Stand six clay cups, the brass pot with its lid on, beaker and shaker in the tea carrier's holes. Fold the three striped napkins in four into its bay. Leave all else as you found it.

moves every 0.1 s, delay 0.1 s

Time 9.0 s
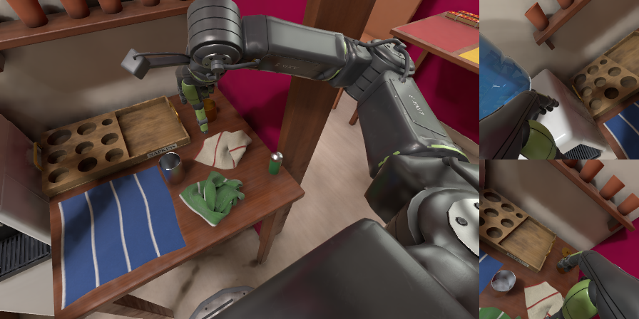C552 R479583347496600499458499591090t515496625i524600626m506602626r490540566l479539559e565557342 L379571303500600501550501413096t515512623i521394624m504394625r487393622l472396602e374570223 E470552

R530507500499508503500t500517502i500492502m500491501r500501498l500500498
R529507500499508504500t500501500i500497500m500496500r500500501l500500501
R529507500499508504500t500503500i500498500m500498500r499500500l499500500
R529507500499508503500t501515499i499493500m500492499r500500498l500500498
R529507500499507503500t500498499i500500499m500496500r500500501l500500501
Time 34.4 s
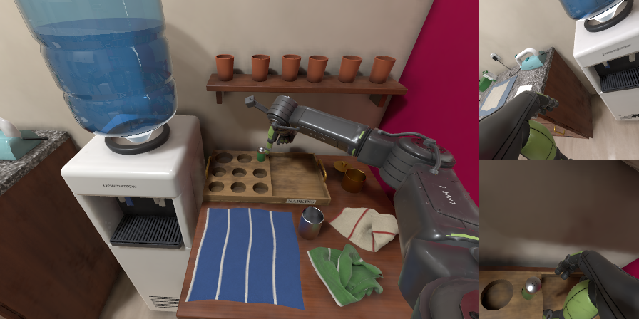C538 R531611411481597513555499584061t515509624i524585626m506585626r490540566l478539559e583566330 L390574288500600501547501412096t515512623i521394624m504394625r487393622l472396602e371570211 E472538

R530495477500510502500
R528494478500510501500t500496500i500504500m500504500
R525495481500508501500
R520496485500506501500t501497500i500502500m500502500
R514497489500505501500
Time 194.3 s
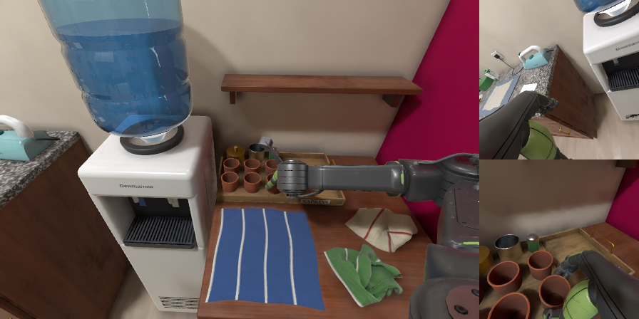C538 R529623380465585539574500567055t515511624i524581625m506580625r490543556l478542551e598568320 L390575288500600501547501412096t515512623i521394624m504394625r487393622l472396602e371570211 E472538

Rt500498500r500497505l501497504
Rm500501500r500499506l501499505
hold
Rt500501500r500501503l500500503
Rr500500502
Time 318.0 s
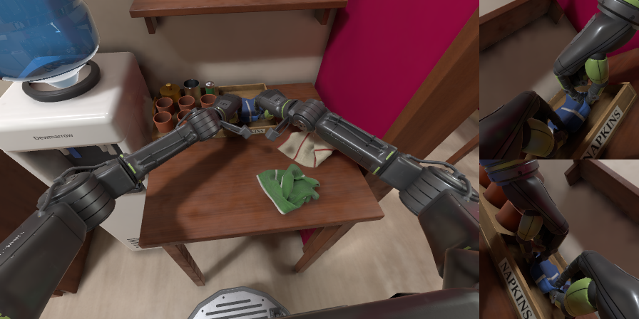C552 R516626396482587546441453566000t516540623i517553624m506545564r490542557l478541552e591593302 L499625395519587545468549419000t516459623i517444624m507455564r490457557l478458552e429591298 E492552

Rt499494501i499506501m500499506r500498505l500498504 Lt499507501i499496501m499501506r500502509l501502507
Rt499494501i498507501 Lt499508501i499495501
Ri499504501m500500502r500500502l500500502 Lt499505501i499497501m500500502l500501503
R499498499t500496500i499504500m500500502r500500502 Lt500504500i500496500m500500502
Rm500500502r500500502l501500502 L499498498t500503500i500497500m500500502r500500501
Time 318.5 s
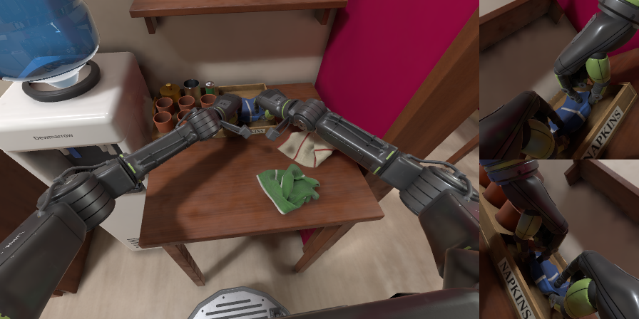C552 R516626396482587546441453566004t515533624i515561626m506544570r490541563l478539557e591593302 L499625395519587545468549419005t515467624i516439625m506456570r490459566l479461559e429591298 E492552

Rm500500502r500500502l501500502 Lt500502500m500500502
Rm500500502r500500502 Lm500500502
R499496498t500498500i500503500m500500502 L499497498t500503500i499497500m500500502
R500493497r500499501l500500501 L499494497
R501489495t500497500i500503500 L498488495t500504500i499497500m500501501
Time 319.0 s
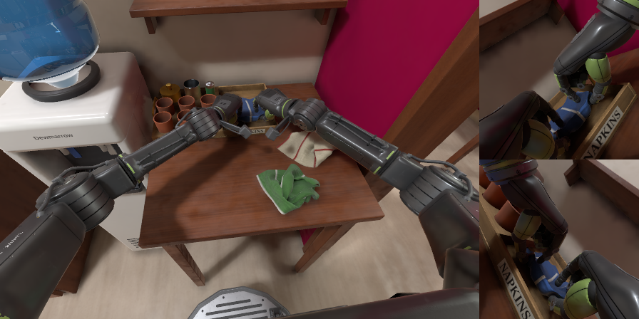C552 R516625396482587546441453566009t515530624i515564625m506544574r490540565l479539559e591593302 L499624395519587545468549419010t515471624i515436625m506456574r490460566l479461560e428591298 E492552

R502485493 L496484492t500502500
R502482493t500498500i499502500 L495480489t500502500i500498500
R502480493 L495478486499501501500
R502480494500501500500i500501500 L495477484
R502482495 L494478482498500502500
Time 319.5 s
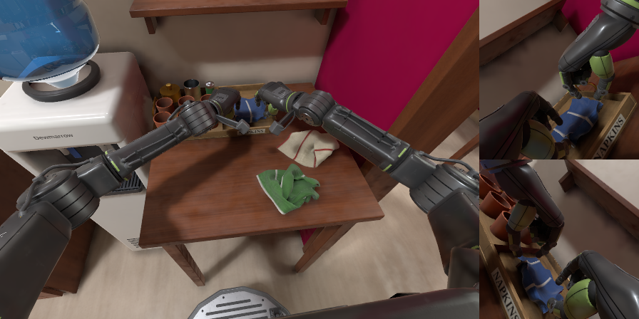C552 R518616393482587546441453566013t515527624i515566625m507544574r490540566l479539560e595590302 L497614389518588545467548419014t515474624i515433625m506457574r490460566l479461560e421588297 E492552

R502483496500501501500 L494479481498500502500
R502483497 L494480481498501502500
R502484497 L494480481498501502500e486487500
R502484496500501500500 L494479481498501502500
R502485496 L494480482498501501500
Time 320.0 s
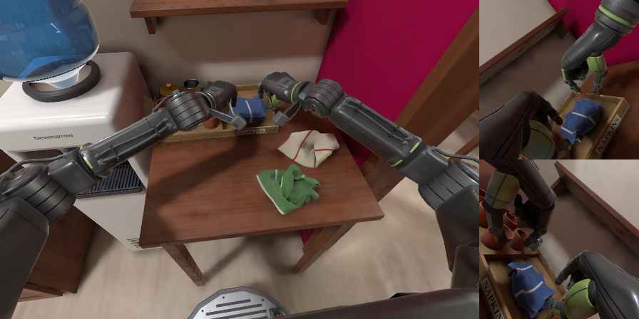C552 R519608391482587546443453567013t515527624i515566625m507544574r490540566l479539560e597587302 L494604379515590541465544417014t515474624i515433625m506457574r490460566l479461560e414583297 E492552

R501486497500501500500 L494483484498500501500
R501488498 L496486488498500501500
R500492498 L497490492499500501500
R500496498 L498494495
hold
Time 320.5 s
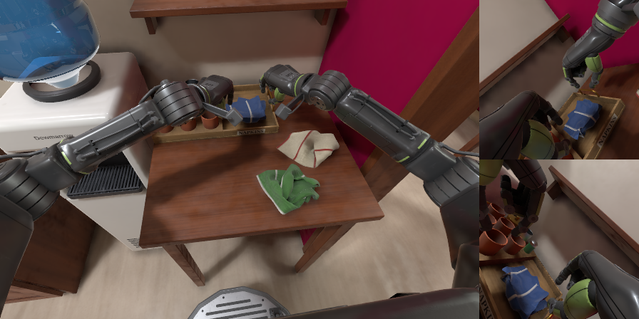C552 R520603391482587546443453567013t515527624i515566625m507544574r490540566l479539560e598586302 L492598373513591539464542416014t515474624i515433625m506457574r490460566l479461560e410580296 E492552

R500498499
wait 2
R498500502499501501500 L497499494499501501500i500499500
R495502506499503502500 L494499489497502502500t501501500i500498500
R491505512498505503500t501506499i500496499l500500499 L490499483495503502500
R489508518497507504500t501503500i500497500l501500500 L486499477492505503500t500502500i499498500
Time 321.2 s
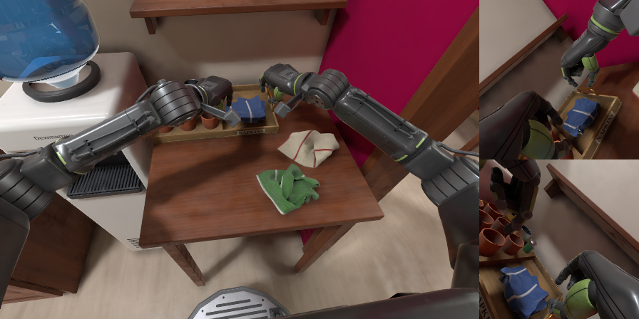C552 R519604393482587545446452570013t515527624i515566625m507544574r490540566l479539560e594587304 L490598370512592536461538416015t515474624i515432625m506457574r490460566l479461560e407578295 E492552

R487509524497508504500t501505499i501496499 L482499471491506504500i500499500
R485510527497509505500t500502501i500498501l500500501 L481499467490507505500t500502500i500498500e478484491
R484510527497510505500t500501500i500499500l499500500 L482501467489507505500
R485511526497510505500t500507498i500493498m500500498r500501498l500500498 L484501469489507505500t500502500i500498500
R487512524497508504500t500502500i500498500m500499500r500501500l501500500 L489503473491507505500
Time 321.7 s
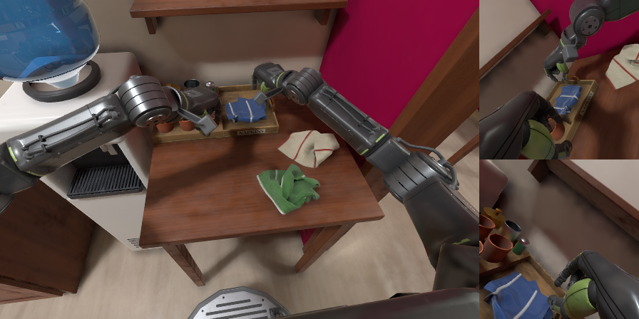C552 R512610407481589542463454580005t515533624i516562625m507544574r490540566l478539560e578591310 L481599354508598518449520416018t515476624i515430625m506457574r490460566l479461560e397572290 E492552

R488513522497506503500t500506499i501494499m500500499r500500499l501500499 L494505477493507504500t500502500i500499500
R489514521498505502500t500497501i500503501m500500501r500500501l500500501 L499508481494506503500
R489515519498504502500t500504499i500496499m500500499r500500499l500500499 L502509485495506502500i500499500
R489514519498504501500t499498501i499501501m500500501r500500501l500500501 L503509487495506502500
R490514518498504501500t500503499i500498499r499500500l500500499 L503509487495506502500t500501500i499499500
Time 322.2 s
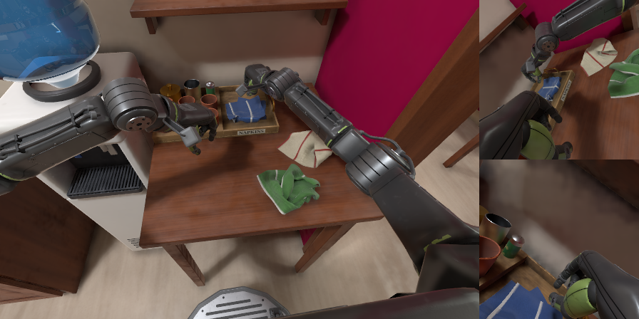C552 R506619419480590539473457586000t515537623i516557624m507544573r490540565l479539559e562588316 L479603343503600506439507421021t515478624i515428625m506457574r490460566l479461560e395571289 E492552

R491512516498503501500t500499501i500501501r500500501l500500501 L503508488496505502500
R492510513499502501500t501505499i501496499l500500499 L503507489497504502500i500499500
R494507509499502501500t501511496i502489496m500500497r500500497l500501498 L503505492498503501500
R497504504t500501500i500499500m499500500r499500500l500500501 L502502495499502501500
R499500501t500505499i500496499m500500499r500500499l500500499 L501500497
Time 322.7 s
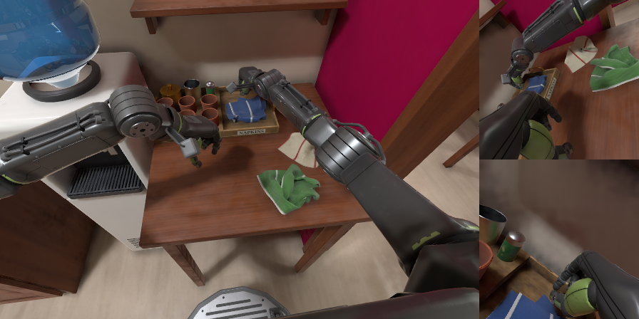C552 R501625426481591536478460589000t516542622i517553623m507544572r490540564l479540558e548582319 L480608338500600500433500426022t515479624i515427625m506457574r490460566l479461560e395572289 E492552

Rt499497501i499504501m500500502r500500502l500500502
Rt499495501i499504501
hold
Rt500497501i500502501
hold
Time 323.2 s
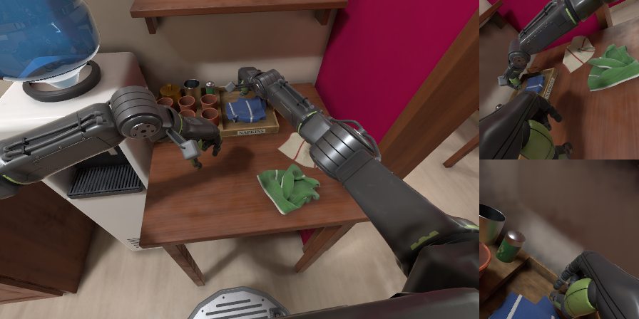C552 R501625427481591536478460589000t515536624i516558625m506544574r490540566l478540560e548582319 L480608338499600500432499426022t515479624i515427625m506457574r490460566l479461560e395572289 E492552

R501499498 L501499499
R502499497
hold
L501499499
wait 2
R501499498
R501500498
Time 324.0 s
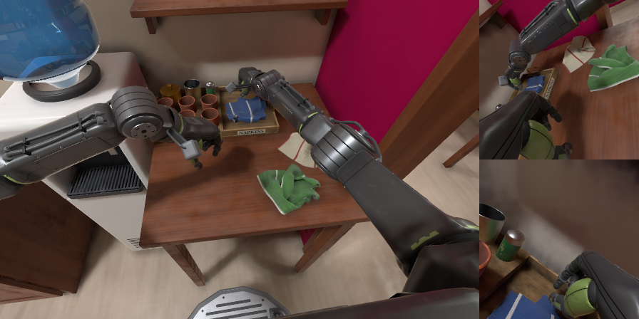C552 R501626426481591536478460589000t515536624i516558625m506544574r490540566l478540560e548582319 L481608338499600500433499426022t515479624i515427625m506457574r490460566l479461560e396572289 E492552

R501502498
R500503498
R500503498
R500501498
hold
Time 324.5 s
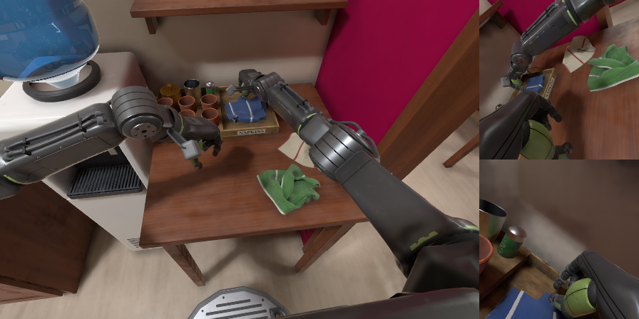C552 R501628426481591536478460589000t515536624i516558625m506544574r490540566l478540560e547582319 L481608338499600500432499426022t515479624i515427625m506457574r490460566l479461560e396572289 E492552

R500499498
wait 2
R501498498
R501499498
R501500498
R500500498
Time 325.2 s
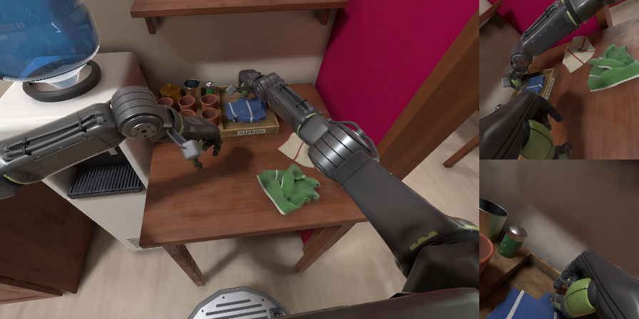C552 R501628427481591536478460589000t515536624i516558625m506544574r490540566l478540560e547582319 L481608338499600500432499426022t515479624i515427625m506457574r490460566l479461560e396572289 E492552

R500500498
R501501498
R501501498
R501500498
R501500497
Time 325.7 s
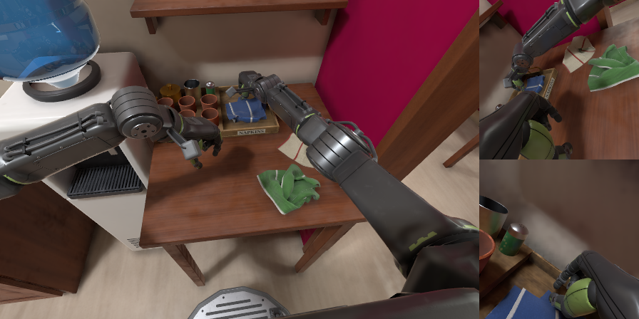C552 R501629427481591536478460589000t515536624i516558625m506544574r490540566l478540560e546582319 L481608338499600500432499426022t515479624i515427625m506457574r490460566l479461560e396572289 E492552

hold
R501500498t500499500
hold
R500500498
Rt500498501
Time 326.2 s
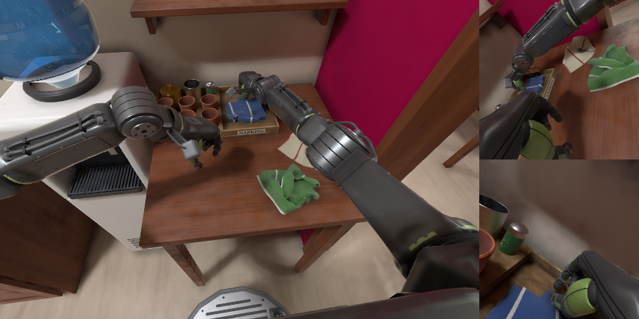C552 R501629427481591536478460589000t515537624i516558625m506544574r490540566l478540560e546582319 L481608338499600500432499426022t515479624i515427625m506457574r490460566l479461560e396572289 E492552

Rt500497501
hold
R498500497t500496501
R495500497
R494500496
R494501496
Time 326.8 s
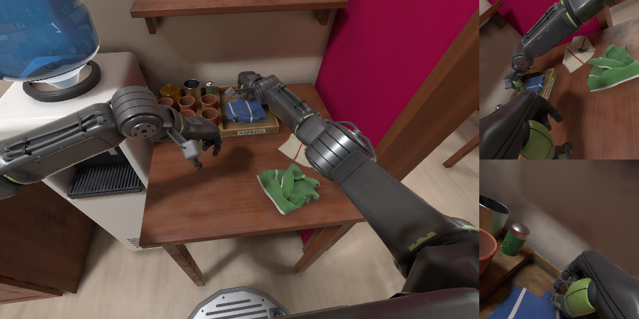C552 R500629427481591537478460589000t515537624i516558625m506544574r490540566l478540560e545582319 L481608338499600500432499426022t515479624i515427625m506457574r490460566l479461560e395572289 E492552

R494501496t500496501
R493501496t500495501
R494501497
R494501497
R494501496t501494501
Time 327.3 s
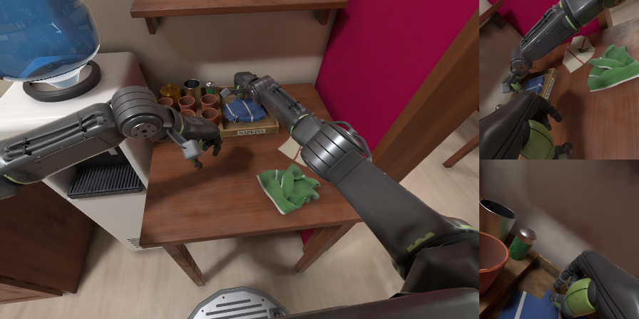C552 R497629426481591537478460589000t514537624i516558625m506544574r490540566l478540560e542581319 L481608338499600500432499426022t515479624i515427625m506457574r490460566l479461560e396572289 E492552

R493501496
R494501496
R494501496t502494502
R494501496
R494501496
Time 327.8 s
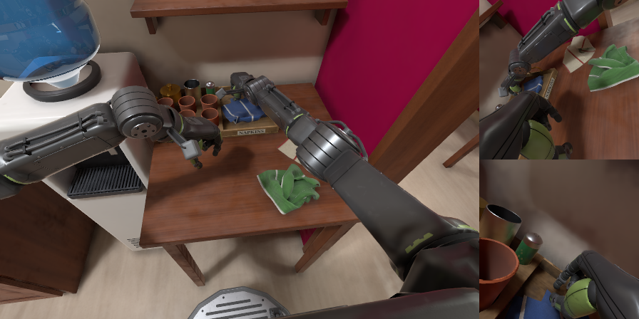C552 R494629425481591537478460589000t515536624i516558625m506544574r490540566l478540560e540581318 L481608338499600500432499426022t515479624i515427625m506457574r490460566l479461560e396572289 E492552

R494501496
R494502496
hold
hold
hold
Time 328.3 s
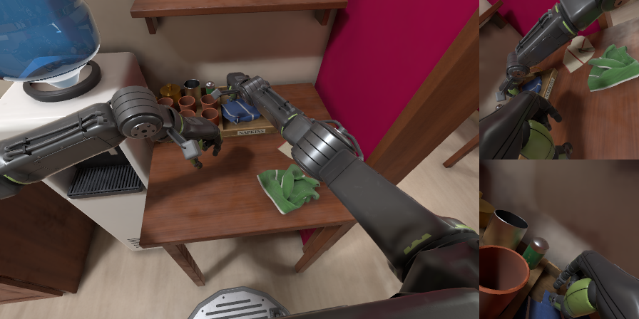C552 R491629425481591537478460589000t515536624i516558625m506544574r490540566l478540560e538580318 L481608338499600500432500426022t515479624i515427625m506457574r490460566l479461560e396572289 E492552

R501497498
R501495498
R502492498
R503487498t500501500
R507485499t499503499
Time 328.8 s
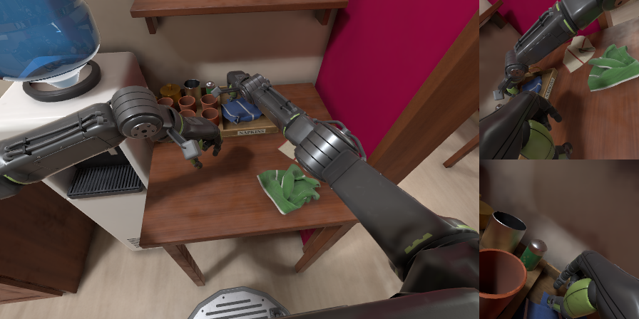C552 R492626424481591536478460589004t516532625i516558625m506544574r490540566l478540560e541581318 L481608338499600500432499426022t515479624i515427625m506457574r490460566l479461560e396572289 E492552

R512487501t499504499
R517491502t499503499
R520494503
R522496503
R523497504
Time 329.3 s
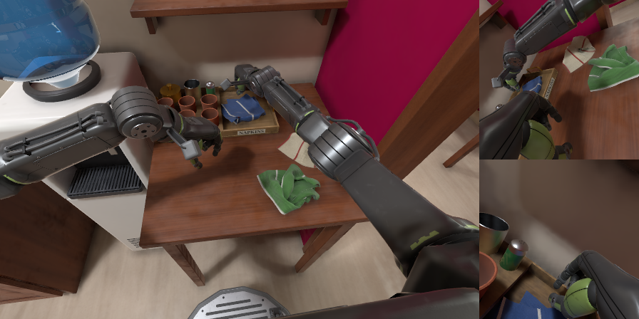C552 R500623427481591536478460589000t515536624i516558625m506544574r490540566l478540560e548581319 L481608338499600500432499426022t515479624i515427625m506457574r490460566l479461560e396572289 E492552

R520497503
R517497502
R512497501
R508498500
R504498499
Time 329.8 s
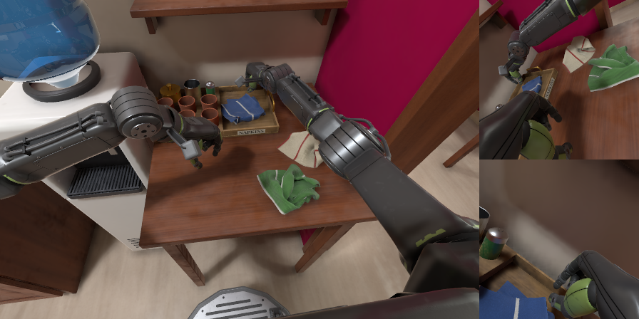C552 R508622429481591537478460589000t515536624i516558625m506544574r490540566l478540560e552581319 L481608338499600500432499426022t515479624i515427625m506457574r490460566l479461560e395572289 E492552

R501498498
hold
hold
R498499496500501501500
R495498494499502502500
R490498490498503504500
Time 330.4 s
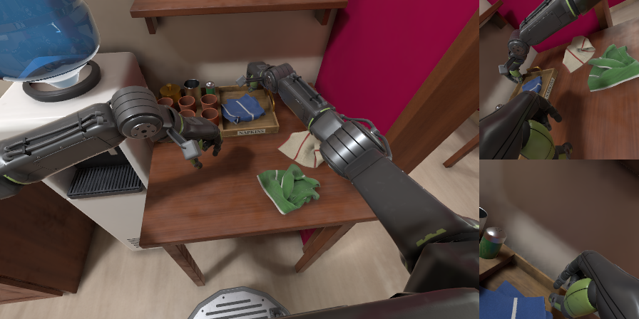C552 R508622428480591536479460589000t515536624i516558625m506544574r490540566l478540560e553582319 L481608338499600500432499426022t515479624i515427625m506457574r490460566l479461560e395572289 E492552

R486498487498504506500
R483498484497505508500
R481497483497506508500
R480497483497506508500
R480498483497505508500
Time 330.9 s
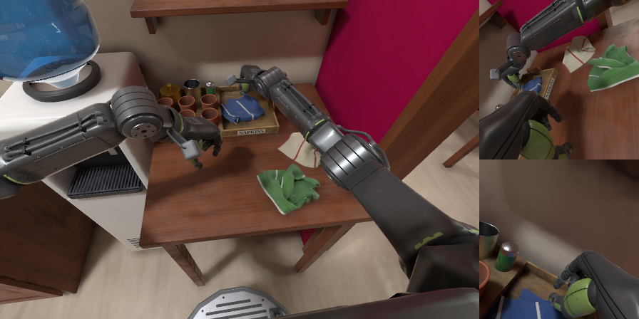C552 R499621421472590534492462592000t515536624i516558625m506544574r490540566l478540560e553589316 L481608338499600500432499426022t515479624i515427625m506457574r490460566l479461560e395572289 E492552

R482499485497504507500
R485502487498503506500
R489505489499502504500e497506496
R492507490
R495507493
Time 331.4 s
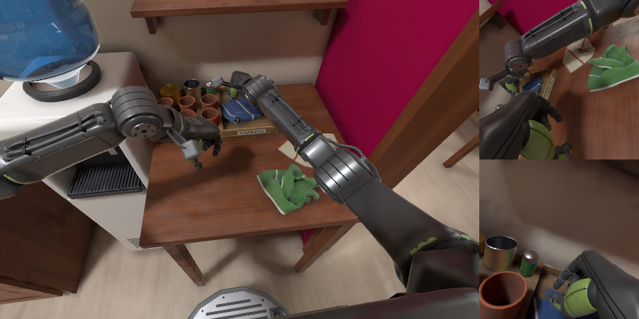C552 R491623414465588533502466594000t515536624i516558625m506544574r490540566l478540560e551594313 L481608338499600500432500426022t515479624i515427625m506457574r490460566l479461560e396572289 E492552

R495507494
R497505495
R498503496
hold
hold
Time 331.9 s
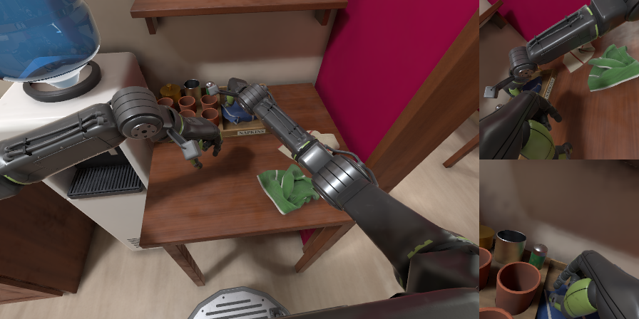C552 R489626412465588533502466594000t515536624i516558625m506544574r490540566l478540560e551596311 L481608338499600500432499426022t515479624i515427625m506457574r490460566l479461560e396572289 E492552

hold
hold
hold
R501498500
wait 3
R500500499
R500501499
R501503499
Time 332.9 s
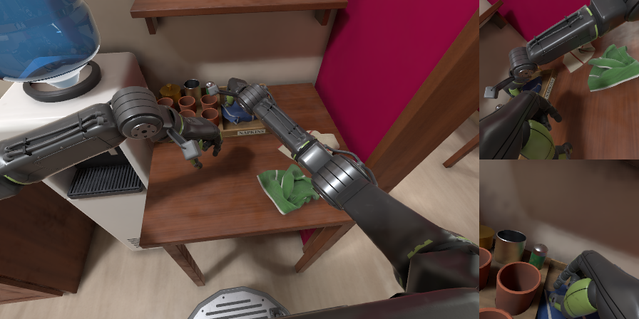C552 R489626413465588533502466594000t515536624i516558625m506544574r490540566l478540560e550596312 L481608338499600500432499426022t515479624i515427625m506457574r490460566l479461560e396572289 E492552

R501503499
R501503499
R501502499
hold
hold
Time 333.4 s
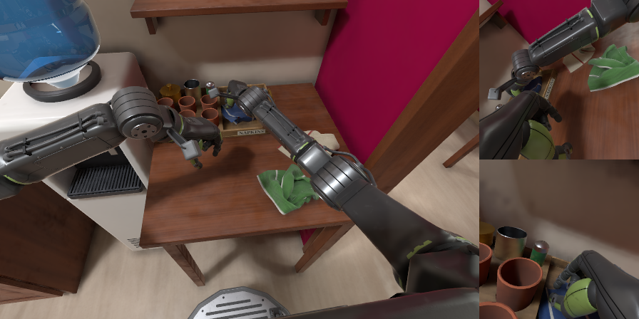C552 R489628413465588533502466594000t515536624i516558625m506544574r490540566l478540560e550596311 L481608338499600500432499426022t515479624i515427625m506457574r490460566l479461560e396572289 E492552

hold
R500499499
R500500499
hold
R501500499
R501501499
hold
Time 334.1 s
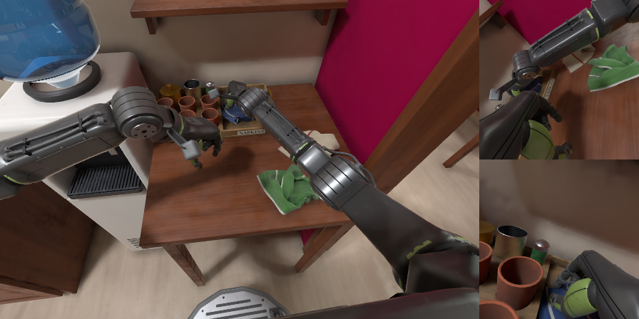C552 R489629413465588533502466594000t515536624i516558625m506544574r490540566l478540560e550597311 L481608338499600500432499426022t515479624i515427625m506457574r490460566l479461560e396572289 E492552

R500500499
hold
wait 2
R500500501
R500501503
R500500504
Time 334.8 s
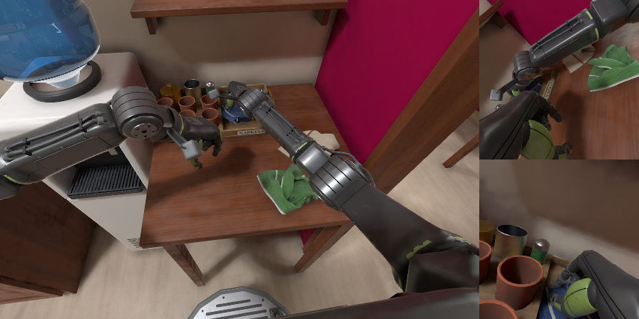C552 R489629414465588533502466594000t515537624i516558625m506544574r490540566l478540560e549596312 L481608338499600500432499426022t515479624i515427625m506457574r490460566l479461560e396572289 E492552

R500500505
R500500505t499498501
R500500504
R501500504
R501501504
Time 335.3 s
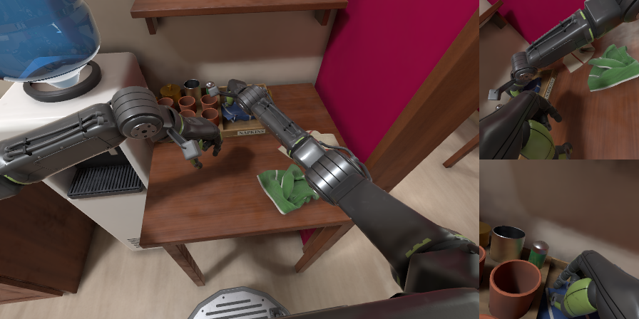C552 R488629417465588533502466594000t515537624i516558625m506544574r490540566l478540560e546593313 L481608338499600500432500426022t515479624i515427625m506457574r490460566l479461560e396572289 E492552

R500501504
R500501504
R500501505t499497501
R501501504
hold
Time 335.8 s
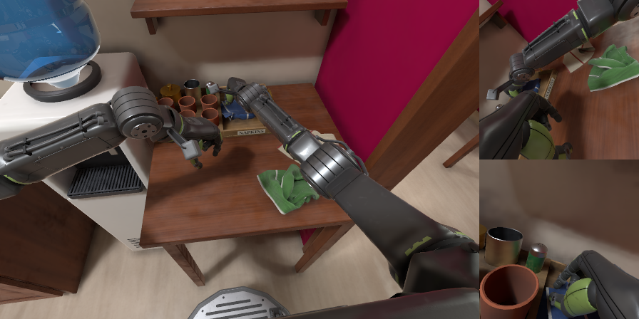C552 R488629419465588533502466594000t516537625i516558625m506544574r490540566l478540560e544590315 L481608338499600500432500426022t515479624i515427625m506457574r490460566l479461560e396572289 E492552

R501501500t498497500
hold
R501501499
hold
R504501498
R506501497
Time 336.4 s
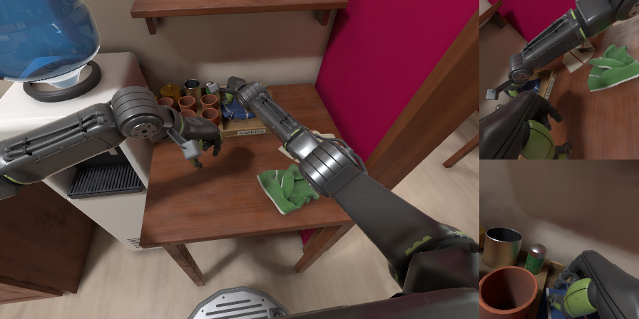C552 R488629420465588533502466594000t515536624i516558625m506544574r490540566l478540560e544590315 L481608338499600500432500426022t515479624i515427625m506457574r490460566l479461560e396572289 E492552

R508501496
R508501496t498497501
R508501495t497497501
R507501494
R507501493
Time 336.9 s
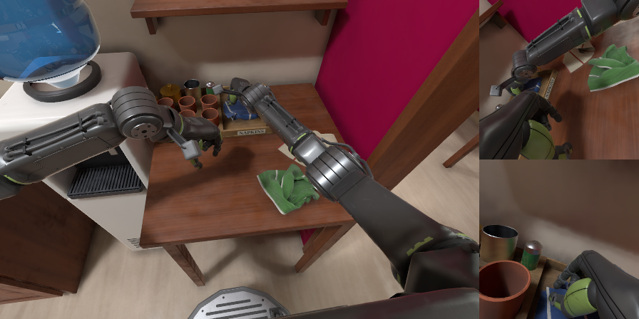C552 R491629418465588533502466594000t515537624i516558625m506544574r490540566l478540560e548593314 L481608338499600500432500426022t515479624i515427625m506457574r490460566l479461560e396572289 E492552

R506501492
R505501491t498495501
R505501492
R504501492
R504502491
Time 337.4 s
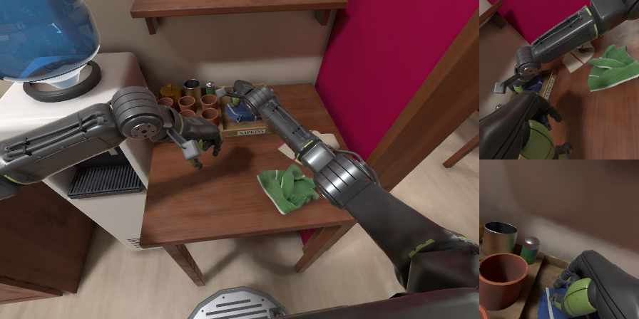C552 R493629414465588533502465594000t515537624i516558625m506544574r490540566l478540560e552597311 L481608338499600500432499426022t515479624i515427625m506457574r490460566l479461560e396572289 E492552

R504501490
R504501490t499494501
R503501491
R503502492t499494501
hold
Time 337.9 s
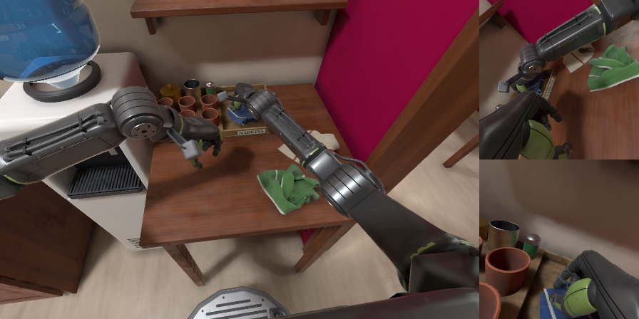C552 R495629410465588533502465594000t515537624i516558625m506544574r490540566l478540560e556600309 L481608338499600500432499426022t515479624i515427625m506457574r490460566l479461560e396572289 E492552

hold
R501501498t498493501
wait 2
R501497498t498494502
R501495498
R501492498499499499500
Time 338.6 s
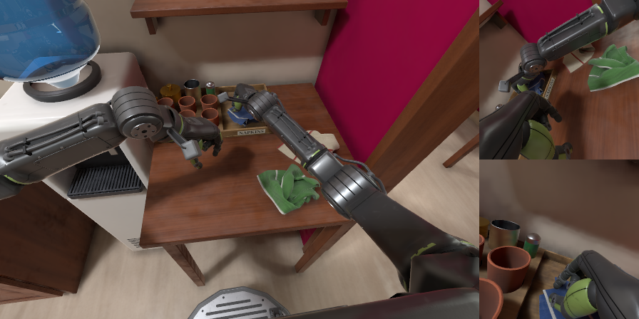C552 R495628410465588533502466594003t514533625i516558625m506544574r490540566l478540560e556600309 L481608338499600500432499426022t515479624i515427625m506457574r490460566l479461560e396572289 E492552

R501488497499498498500i499501500
R500486497498495496500t500501499
R500489496497492495500t501502499i499503500
R501493496497490493500t502502499i500502500
R501496496496489492500t501500499i499503500
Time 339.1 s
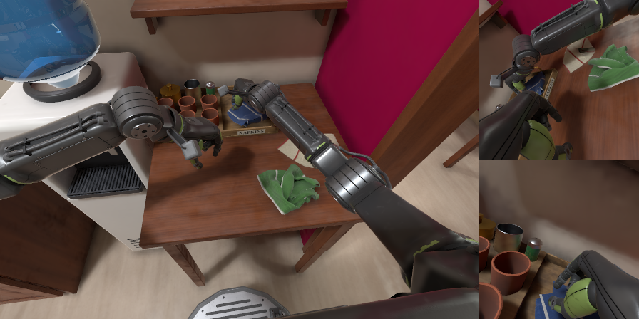C552 R495624408468591526491470595005t514532625i516559625m506544574r490540566l478540560e559596312 L481608338499600500432499426022t515479624i515427625m506457574r490460566l479461560e396572289 E492552

R501497496495489491500i500502500
R501498495495488491500t500497500i499503500
R501498495496488491500t500498500
R500498496496488491500t500497500i499504500
R500498495495489491500i500503500
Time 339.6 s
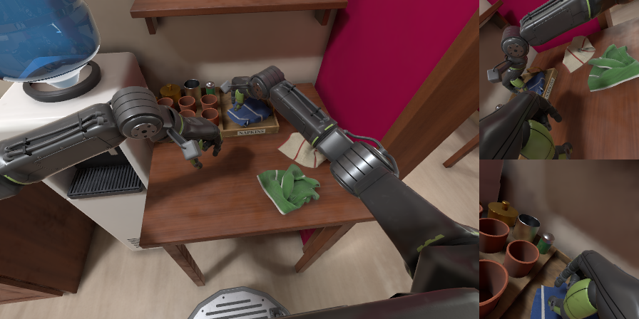C552 R496624406480597513466481592008t515530624i515563625m506544574r490540566l478540560e558588316 L481608338499600500432499426022t515479624i515427625m506457574r490460566l479461560e395572289 E492552

R500498495495489491500t501497500i500504500
R500498495496488491500t500498500
R500499495496488492500t500497500i500503500
R501501496496490493500t500498500
R500502496497492494500
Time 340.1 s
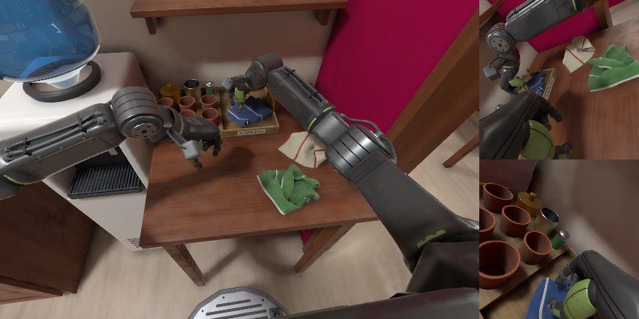C552 R496624403494600502445495584014t515526624i515567625m506544574r490540566l478540560e554581320 L481608338499600500432499426022t515479624i515427625m506457574r490460566l479461560e396572289 E492552

R500503497498495495500
R500504497499497497500
R500503498
R501502499
hold
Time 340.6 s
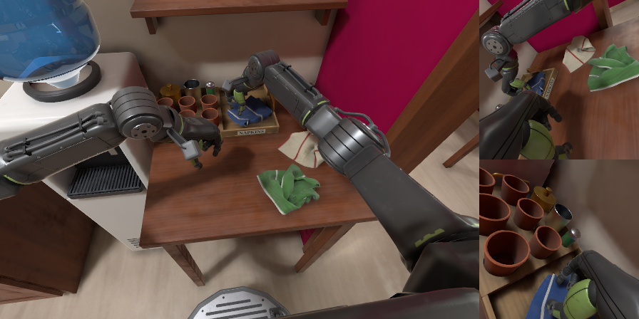C552 R496626403500600499439501579015t515526624i515568625m506544574r490540566l478540560e551579320 L481608338499600500432499426022t515479624i515427625m506457574r490460566l479461560e396572289 E492552

hold
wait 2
R501500499
R500502499
R500503498
R500503498
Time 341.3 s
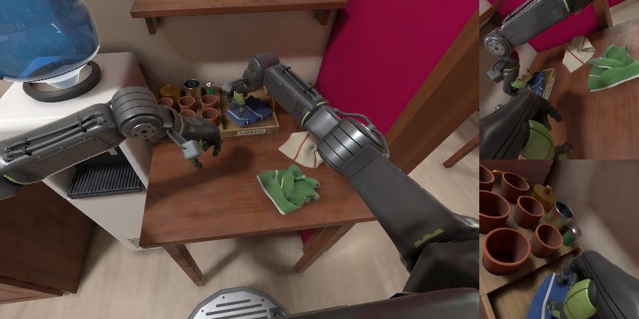C552 R496628403500600499439501579015t515526624i515568625m506544574r490540566l478540560e551580320 L481608338499600500432499426022t515479624i515427625m506457574r490460566l479461560e396572289 E492552

R500503499
R499503499
hold
hold
R501499499
